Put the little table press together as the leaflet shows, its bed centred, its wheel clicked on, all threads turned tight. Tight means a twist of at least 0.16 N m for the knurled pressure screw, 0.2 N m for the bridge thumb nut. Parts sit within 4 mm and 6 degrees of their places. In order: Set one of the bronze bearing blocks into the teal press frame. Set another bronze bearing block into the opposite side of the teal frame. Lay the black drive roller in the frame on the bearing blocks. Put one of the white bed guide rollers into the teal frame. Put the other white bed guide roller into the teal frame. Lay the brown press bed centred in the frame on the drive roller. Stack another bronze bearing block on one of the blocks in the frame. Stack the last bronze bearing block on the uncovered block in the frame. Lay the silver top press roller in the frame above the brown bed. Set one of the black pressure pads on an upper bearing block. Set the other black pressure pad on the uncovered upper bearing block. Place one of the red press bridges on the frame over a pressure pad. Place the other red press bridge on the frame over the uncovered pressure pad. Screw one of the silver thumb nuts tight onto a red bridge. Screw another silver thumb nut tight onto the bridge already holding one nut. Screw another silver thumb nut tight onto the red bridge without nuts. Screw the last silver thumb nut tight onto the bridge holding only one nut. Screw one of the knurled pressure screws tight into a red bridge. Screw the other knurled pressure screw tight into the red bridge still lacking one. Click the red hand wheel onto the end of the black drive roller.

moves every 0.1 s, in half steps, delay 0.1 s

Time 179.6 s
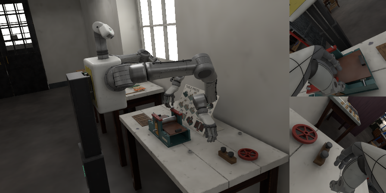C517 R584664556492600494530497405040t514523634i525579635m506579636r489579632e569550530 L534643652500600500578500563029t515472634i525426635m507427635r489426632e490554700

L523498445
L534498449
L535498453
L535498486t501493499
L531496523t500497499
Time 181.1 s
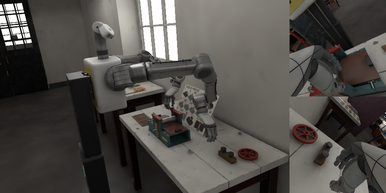C517 R584665557492600494530497405040t514523634i525579635m506579636r489579632e569550531 L538643643500600500578500563035t514478635i525426635m506426635r489426631e495556695

L535498486t501493499
L530498526t501497500
L500498548t500499500e494494507
L472500548e479492525
L469500523t500501500i501506499e484498518
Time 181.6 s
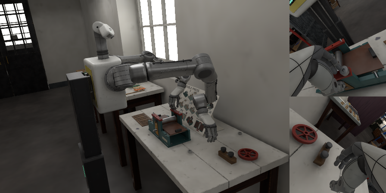C517 R584665556492600495530497405040t514523634i525579635m506579636r489579632e569550530 L542643646499600500578501563033t515472634i524420636m506426635r489426631e496556694

L479500492i500508499
L489498485i500503500m501504499
L494500492i500500501m500502500
Li500499500
Li500499500
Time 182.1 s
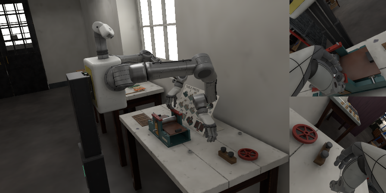C517 R584665556492600494530497405040t514523634i525579635m506579636r489579632e569550531 L539643646500600500578500563029t515472634i525427636m507427635r489426631e495556695

Lt500499500i500504500m500501500r500502500
L497498499500502500500t501495500i500505500m500505500r500505500
L497498499500506500500i500506500r500505500
L497498499500510500500t501495500i500505500m500505500r500505500
L497498499500516500500t500499500i500501500m500500499r500505500
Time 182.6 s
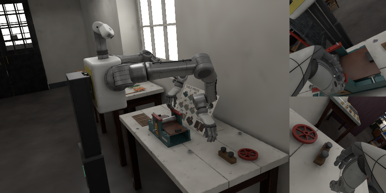C517 R584665556492600494530497405040t514523634i525579635m506579636r489579632e569550531 L539643646500600500580500561022t515470634i525432636m506431635r489431631e496556695

L497498499500530500500t501483495i499509497m500504498r500505500
L497498499500546500500t504468487i497518493m500509496
L499498498500566500500t505458479i497524489m500512495
L498498496502584499500t505460480i497522490m500512495
L497498497502598499500t505460480i496523490m500514494r500502500
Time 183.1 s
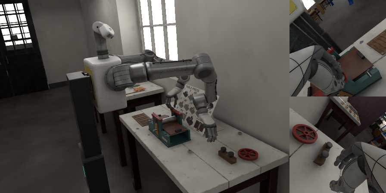C517 R584665556492599494530497405040t514523634i525579635m506579636r489579632e569550530 L539643646500600499599500513015t516465633i527436634m506431635r489436631e503554686

L494498496502608499500t505461481i495520491m500515494
L494496496500612500500t504463482e535462446
L495498498500612500500t504465484i497519492m500513495
L495498498502612499500t503468486i495515494m499512496
L494498501502612499500t503471488i495513495m499511496
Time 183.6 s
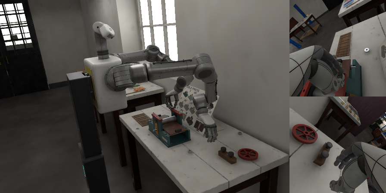C517 R584665556492600494530497405040t514523634i525579635m506579636r489579632e569550530 L540643646500600499569499428015t516466633i527437634m507431635r489438631e510543675

L494498501500612500500t502473489i496513495
L494498501500612500500t502475490i497513495m501510496
L492498502500612500500t502475491m501509497e490450502
L493498503500610500500t502476491i497512495
L495498503500598500500t502474490i497513495
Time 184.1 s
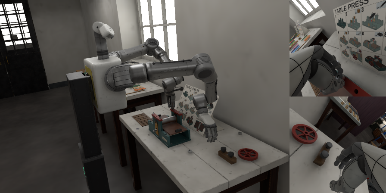C517 R584665556492600494530497405040t514523634i525579635m506579636r489579632e569550531 L540643645500600499472499404016t516466634i525435635m506432635r489438631e508530675

L495498503500580500500t502473490i498514495
L493498503500548500500t502472489i498515494m500510496
Lt502470488i498516494m500511496
Lt502471488
Lt502471488
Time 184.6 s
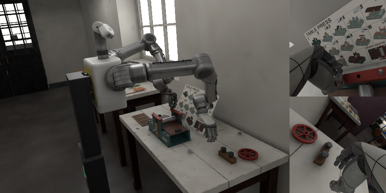C517 R584665556492600494530497405040t514523634i525579635m506579636r489579632e569550530 L540643645499600500431499428016t516465633i524435635m506432635r489438631e506526677

R496496502 L494498505499506498500t502472488m500511495
L494500505499530498500t502472489
L494500505500552500500t501473489
L492498506500540500500t501472489e486484513
Lt501473489
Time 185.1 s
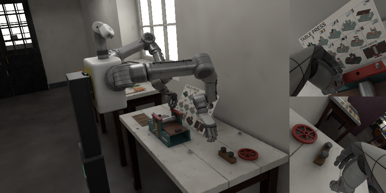C517 R584664556492600494530497405040t514523634i525579635m506579636r489579632e569550531 L539643644500600500415500447016t516465633i524434635m506432635r489438631e503523680

L496500506t501473489
Lt501474490
L496502506500506500500t500474490
L496502506500530500500t500474490
L494502507501552497500t500474490
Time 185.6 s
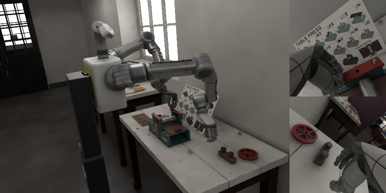C517 R584665556492600495530497405040t514523634i525579635m506579636r489579632e569550531 L539643644499600499412499452016t516465633i524434635m506432635r489438631e502521681

L494502507501540497500t500474490
Lt502477491m500509497r500501500
Lt502476490i499513495
Lt502476490
L494508507500502500500t502478491
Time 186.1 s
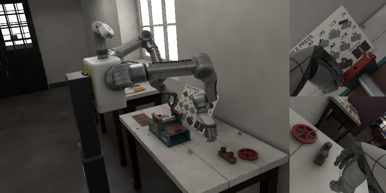C517 R584665556492600495530497405040t514523634i525579635m506579636r489579632e569550531 L539642644500600500404500472008t517460632i524439634m506433635r489439631e500520683

L494508507500506500500t501486495i499505498m500504498r499496500
L496508506500508500500t498503500i500492501m500496500r499488500e493512514
L496508506500508500500t497515502i501484502m501490501r500488500e490516520
L496508506500510500500t497518502i501482502m501489501r500487500e490516520
L496508506500508500500t496520503i500487501e493512514
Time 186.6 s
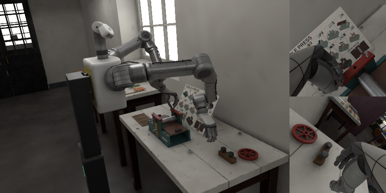C517 R584665556492600494530497405040t514523634i525579635m506579636r489579632e569550531 L539642645500600500403500478017t517462632i525429635m506426635r489428631e497521687

L494504505500506500500t496521503i499496500m500498500e496506506
L491488504500502500500t496522503e493490503
L492466506500492500500t499505500
L486472522500462500500t501495500
L481494540500432500500
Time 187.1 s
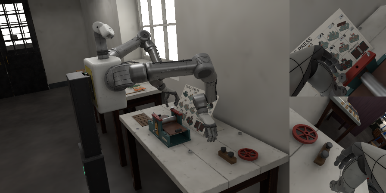C517 R584664557492600494530497405040t514523634i525579635m506579636r489579632e569550531 L539638647500600500403500475045t513483634i525422636m507422635r488422631e495518688

L481514549500420500500t501495500e512534503
L482524552500416500500e520540495
L482530550501414502500
L482532548501414502500t500499500
L482534548500414500500
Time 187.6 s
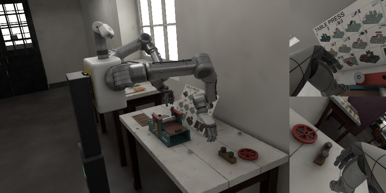C517 R584665556492600494530497405040t514523634i525579635m506579636r489579632e569550531 L534643660500600499448499415039t514477634i525422636m507422635r488422631e498529689

L484536547500416500500
L486536546501416502500
L488536545501416502500
L488536545502418499500
L487536543502418499500
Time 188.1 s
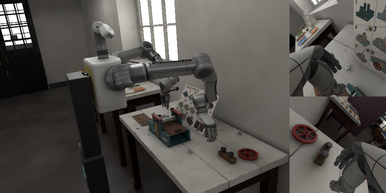C517 R584664556492600494530497405040t514523634i525579635m506579636r489579632e569550530 L531653673500600499525499403038t514476634i525422636m507422635r488422631e497544693

L487536543500418500500
L488536541500422500500e488556512
L492532530500438500500e492546506
L494526520500458500500
L495514509500480500500
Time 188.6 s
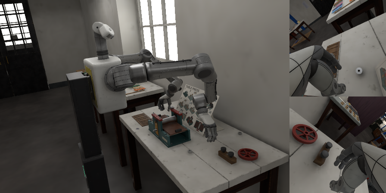C517 R584664556492600494530497405040t514523634i525579635m506579636r489579632e569550530 L528663683499600500581500441038t514476634i525422636m507422635r488422631e494557696

hold
hold
hold
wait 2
L499498498
L499498498
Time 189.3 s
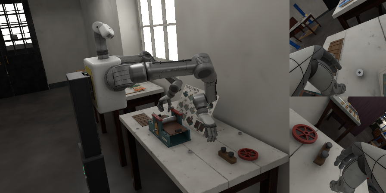C517 R584664556492600494530497405040t514523634i525579635m506579636r489579632e569550530 L528664684499600500584500446038t514476634i525422636m507422635r488422631e494558697

hold
hold
B501500505
B506499518
B512498536
B516498550
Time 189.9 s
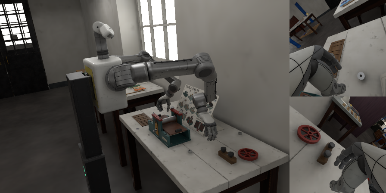C517 R586664565492600494535497406040t514523634i525579635m506579636r489579632e573550539 L524664689499600500587500450038t514476634i525422636m507422635r488422631e489558700

R500500504500500500500 B518498558
B519498558
B517498551
B512499538
L497496495 B506499519
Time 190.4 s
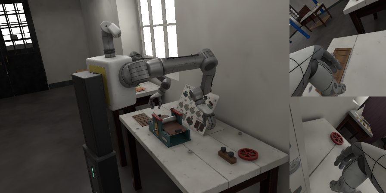C517 R592665600493600493552497415040t514523634i525579635m506579636r489579632e584549570 L507665710499600499595500468038t514476634i525422636m507422635r488422631e470558713

hold
hold
hold
hold
hold
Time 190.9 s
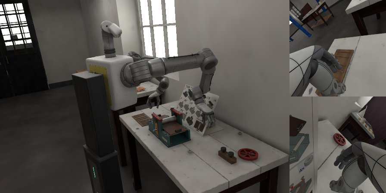C517 R592664600494600493553497415040t514523634i525579635m506579636r489579632e584550571 L506664709499600500595500469038t514476634i525422636m507422635r488422631e469558713

hold
hold
hold
R512492488509490505500t500497500i500503500m500502500r500503500
R527488478518478511500t499494500i500506500m500506500r500506500
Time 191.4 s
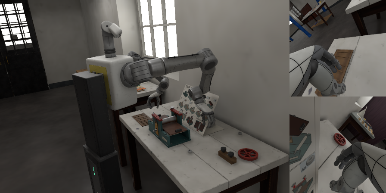C517 R593664600492600495556500417041t514522634i525579635m506579636r489580632e585548569 L506665710499600499595500469038t514476634i525422636m507422635r488422631e469558713

R549492468527462520500t499491500i500509500m500509500r500509500
R570498461531446525500
R586504462527434525500
R595508471520428519500
R602512486512424508500
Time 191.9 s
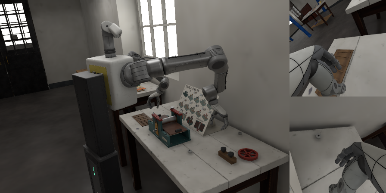C517 R612664593469595507585531458058t513514634i525588635m506588636r488589632e590545541 L506664709499600500595500469038t514476634i525422636m507422635r488422631e469558713

R606516500506422495500
R603520512505424482500
R597522519508430470500e500540509
R582524524510442465500
R565524527511454466500
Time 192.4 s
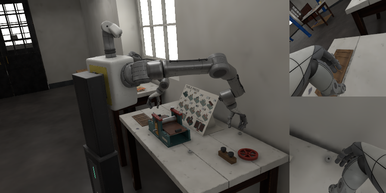C517 R639670595485599495596515522058t513514634i525588635m506588636r489589632e590555539 L506665710499600500595500469038t514476634i525422636m507422635r488422631e469558713

R549522524510468473500
R531522519509480481500
R514512511506490489500
hold
R499498503
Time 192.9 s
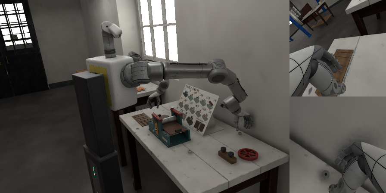C517 R648675599500600500592500540056t513514634i525588635m506584636r489589632e590561541 L506664709499600500595500469038t514476634i525422636m507422635r488422631e469558713

Rm501505499
R497500503t500503500i500498500m500499499r500498500
R494512511t501506500i500495500m500495500r500495500
R493524519t502509500i500491500m500493500r500491500
R491534519t502511500i500490500m501492500r500490500
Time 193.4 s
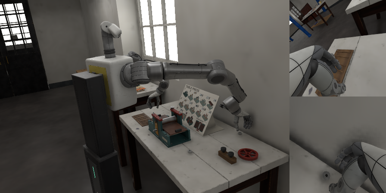C517 R648679602501600500592499540042t514520634i525581635m506576635r489582632e589564543 L506664710499600500595500469038t514476634i525422636m507422635r488422631e469558713

R489536514t502510500i500489500m500491500r500489500
R490532507t501509500i500489500m500491500r500489500
R491526500t501509500i500489500m500496500r500489500
R493512499t501505500i500495500m500496500r500494500
Rt499496500i500495500m500501500r500495500
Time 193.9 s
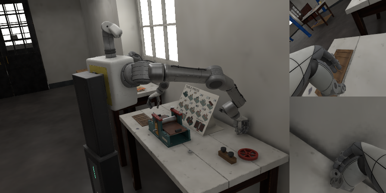C517 R647686603500600500592500540021t515531634i525568636m506568635r489568632e588571547 L506664710499600500595500469038t514476634i525422636m507422635r488422631e469558713

Rt500503499i499497499m500498499r500495500
Rt501511497i499494498m500496499
Rt501515497i499494498m500496499
Rt501511497i499495498m500497499
Rt500511497i499494498
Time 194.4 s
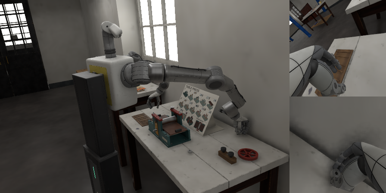C517 R647686603500600500592500540019t515531634i525567635m506566635r489563632e588571547 L506664710499600500595500469038t514476634i525422636m507422635r488422631e469558713

Rt500511497i499493498
Rt500513497i499491497m500494498r500498500
Rt500513497i499490497
R493496499t500514496
R490496498t501515496
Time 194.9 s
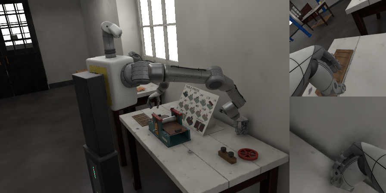C517 R647686603500600500592500540018t515531634i525566635m507566635r489561632e588571547 L506664710499600500595500469038t514476634i525422636m507422635r488422631e469558713

Rt501515496
Rt501515496
Rt501516496m500494498
Rt501516495
R490486498t501517495i498490497 L501498497500490500500t500503500i500497500m500497500r500497500
R485470496t501517495 L508494494500474500500t499506500i500494500m500493500r500493500
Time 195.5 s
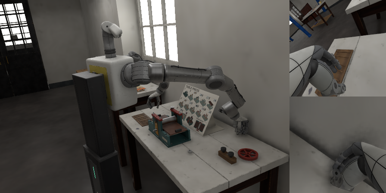C517 R647685603500600500592500540018t516532634i525566635m507566635r489561632e588569547 L506664709499600500596501472039t514477634i525421636m507422635r488421631e469559713

R463458491t500517495m499493497 L515496491500454500500t499509500i500491500m500490500r500490500
R427452485t500517495i498489496 L525504488500432500500t499508500i500493500
R402448484t500518495 L529512487502418499500
R391444489t500518494 L532514483501414497500i500498500
R389446494t500518494 L532514483499412498500
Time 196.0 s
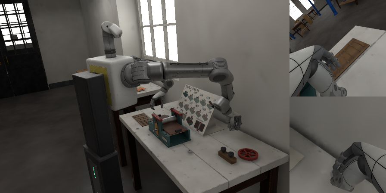C517 R628672600501600501592499539018t515532634i524566635m506566635r489561632e590556534 L514666706499600500594501535058t512486634i525412636m507412636r488411631e470569711

R388446501t500518494 L533514485499412498500
R389446507t500518494 L533514485501412497500
R391446513t500518495e500472504 L533514485501412497500
R390444520t500517495m500493497e501474522 L532514483501412497500
R393446525t500517495e501478530 L530512484501412497500
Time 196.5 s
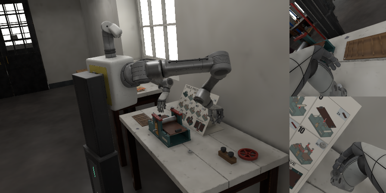C517 R599657603501600501592499539018t516532634i524566635m506566635r489561632e590547530 L524670702499600500537500593059t512487634i525412636m507412636r488411631e465579711

R394446529t500518494e501482539 L530512484501414497500e457520516
R393446532t499518495e500486548 L531512486499414498500e454514515
R395446535t499518495e500486562 L527510487499424498500
R394450538t499518495e498488576 L517514490501442497500
R399452540t499518494 L510510493500464496500
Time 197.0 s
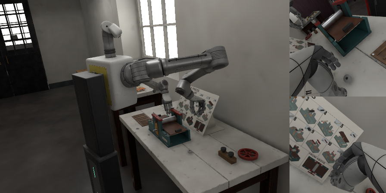C517 R572643612501600501592499539018t515532634i524566635m506566635r489561632e590543544 L532674698498600500466499594059t512487634i525412636m507412636r488411631e453582715

R404458540t499518494 L503504497500484496500
R411466537t499518494
R422472532t499518495i499489497 L499498498
R442492522t499518495
R467516511t498518495
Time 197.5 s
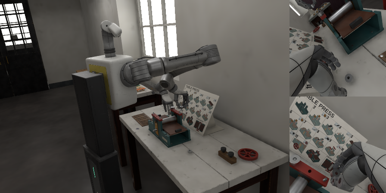C517 R549635622501600500592499539018t515532634i525566636m506566635r489561632e586544565 L532675698500600500460500592059t512487634i525412636m507412636r488411631e451583715

R487522501t498518494
R497512497501498502500t498518494
Rt498518494
Rt498518495
Rt498517495
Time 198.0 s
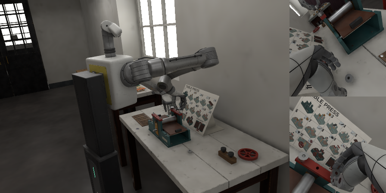C517 R549638622500600500592500540018t515532634i525566636m506566635r489561632e586547567 L532675698500600500460500592059t512487634i525412636m507412636r488411631e451583715

Rt498517495
Rt498518494
R503500497t498518494
Rt498518495
R501500497t498517495
Rt497517495
